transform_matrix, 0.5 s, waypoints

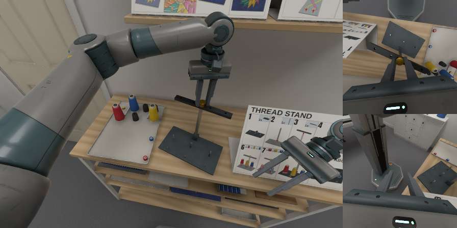R 332 -270 146, -35 69 -64, 89 45 0, 49. L 582 -71 256, 0 0 -100, -19 98 0, 29. Base. Head 6 45. Camera 137 6 629, 70 7 -71, 10 -99 0
right matrix: -0.288 0.892 -0.349 0.332 0.570 0.452 0.686 -0.270 0.770 -0.001 -0.638 0.146; gripper: 0.049
left matrix: -0.982 -0.189 0.002 0.582 -0.189 0.982 0.003 -0.071 -0.003 0.002 -1.000 0.256; gripper: 0.029
base: 0.000 0.000 0.000
head: 0.104 0.786

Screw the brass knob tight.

left matrix: -0.493 0.870 0.000 0.582 0.870 0.493 0.003 -0.072 0.002 0.002 -1.000 0.256; gripper: 0.019
